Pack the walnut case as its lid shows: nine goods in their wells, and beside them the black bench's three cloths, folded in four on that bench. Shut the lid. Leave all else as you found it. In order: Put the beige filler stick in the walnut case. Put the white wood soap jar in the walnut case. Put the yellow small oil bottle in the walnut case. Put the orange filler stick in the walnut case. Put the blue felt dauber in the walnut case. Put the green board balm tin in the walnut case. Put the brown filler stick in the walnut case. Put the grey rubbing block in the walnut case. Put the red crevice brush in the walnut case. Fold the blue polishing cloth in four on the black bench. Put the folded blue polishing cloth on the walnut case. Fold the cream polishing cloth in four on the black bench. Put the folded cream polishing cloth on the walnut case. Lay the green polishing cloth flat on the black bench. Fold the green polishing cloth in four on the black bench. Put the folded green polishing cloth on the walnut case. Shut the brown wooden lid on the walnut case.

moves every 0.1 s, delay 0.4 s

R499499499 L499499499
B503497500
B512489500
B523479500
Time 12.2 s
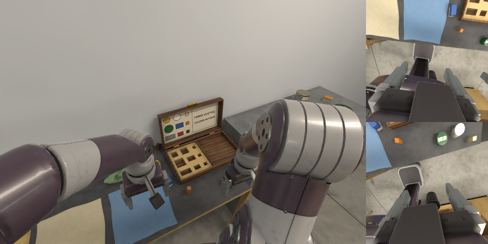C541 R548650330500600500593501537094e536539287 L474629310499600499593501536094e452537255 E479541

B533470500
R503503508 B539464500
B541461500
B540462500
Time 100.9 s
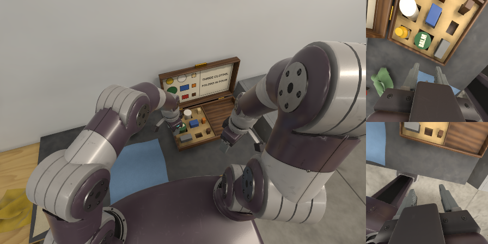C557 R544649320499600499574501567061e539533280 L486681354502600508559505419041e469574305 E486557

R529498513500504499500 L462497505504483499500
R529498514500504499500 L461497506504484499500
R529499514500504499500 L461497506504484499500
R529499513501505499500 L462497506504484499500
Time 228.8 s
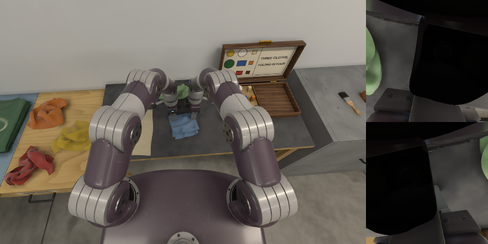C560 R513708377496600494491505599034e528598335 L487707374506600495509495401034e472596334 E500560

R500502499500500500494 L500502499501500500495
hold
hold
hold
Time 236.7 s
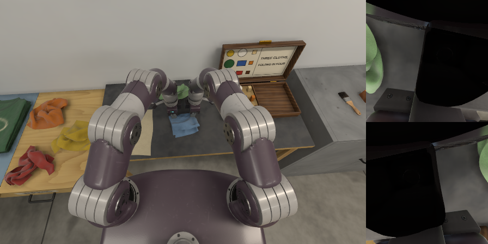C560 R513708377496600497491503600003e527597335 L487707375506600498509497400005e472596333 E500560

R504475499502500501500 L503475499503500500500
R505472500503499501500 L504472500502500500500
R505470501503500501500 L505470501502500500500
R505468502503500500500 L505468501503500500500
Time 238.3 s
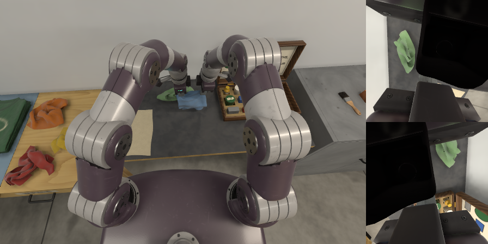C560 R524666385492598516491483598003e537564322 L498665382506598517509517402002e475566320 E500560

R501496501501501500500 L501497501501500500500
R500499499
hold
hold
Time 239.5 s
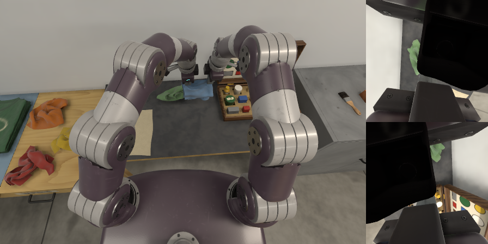C560 R531656391492597524492476597003e541560320 L505655389505597524508524403002e478565319 E500560

hold
hold
hold
hold
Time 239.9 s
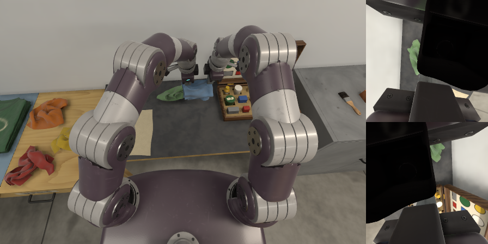C560 R531656391492597524492476597003e541560320 L505655389505597524508524403002e478565319 E500560

hold
B501496500
B503489500
B505480500
B507471500
B509462501
B511455501
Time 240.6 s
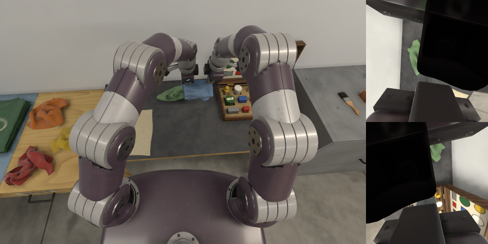C560 R531656392492597524492476597003e543560321 L505655389505597524509524403002e479565320 E500560

B513449501
B515443501
B516438501
B516436500
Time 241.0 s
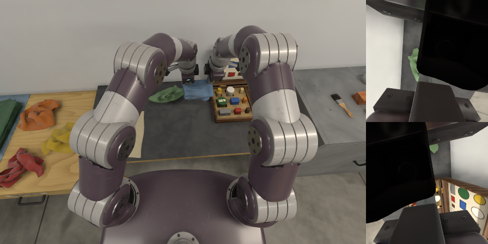C560 R531656392492597524492476597003e542560320 L505655389505597524508524403002e479565319 E500560

B516433500
B516433501
B517432501
B517434501
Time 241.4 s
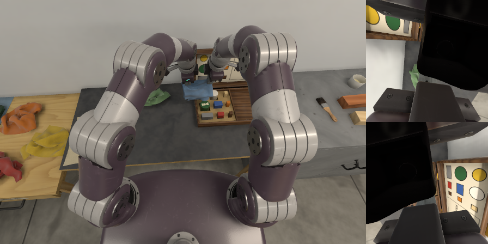C560 R531656392492597523492476597003e538560319 L505655389505597524509524403002e475565318 E500560

B516437501
B515439501
B514445501
B513451501
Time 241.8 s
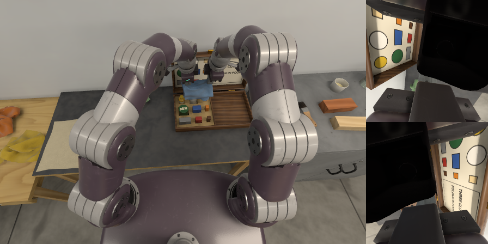C560 R530656392492597524492476597003e537560319 L504655389505597524508524403002e474565318 E500560

B510458500
B508465500
B507473500
B505482500
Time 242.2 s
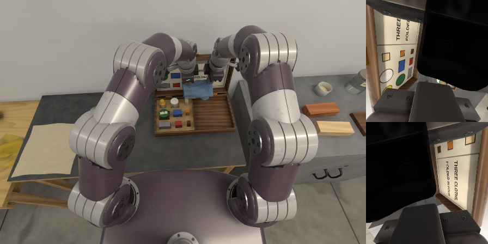C560 R530656391491597523492476597003e538560319 L504655389505597524508524403002e474565318 E500560

B502491500
hold
hold
hold
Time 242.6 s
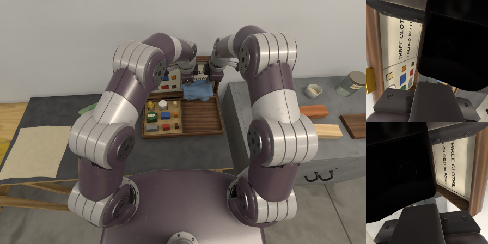C560 R530656391491597524492476597003e539560320 L504655389505597524508524403002e476565319 E500560

hold
hold
hold
hold
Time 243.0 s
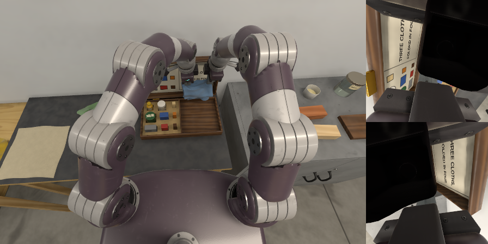C560 R530656391492597524492476597003e541560320 L505655389505597524509524403002e478565319 E500560

hold
hold
hold
hold
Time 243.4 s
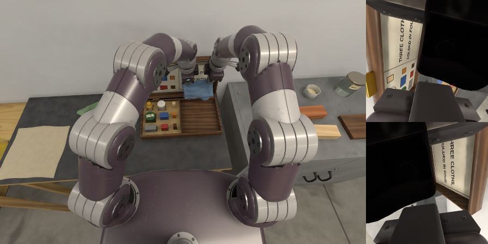C560 R530656391492597523492476597003e541560320 L505655389505597524508524403002e478565319 E500560

hold
hold
hold
hold
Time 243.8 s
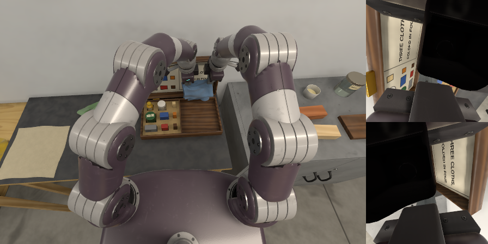C560 R531656391492597524492476597003e541560320 L505655389505597524508524403002e478565319 E500560

R502501489499500500500 L502501489498500500500
R504504479497500499500 L504504479496500500500
R505505472495500499500 L505505472496500500500
R506505468494501499500 L506505468495500500500
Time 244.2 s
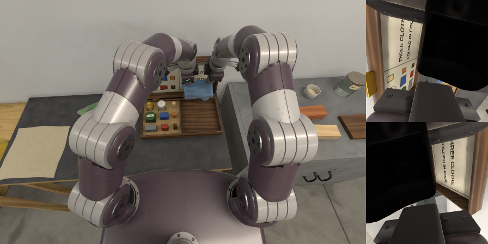C560 R531656391492597524492476597003e541560320 L505655389505597524508524403002e478565319 E500560

R506506466494501499500 L506506467494500500500
R506507467494500499500 L506507467494500499500
R505509470494500499500 L505509470494501499500
R503512473494500499500 L503512472494501500500
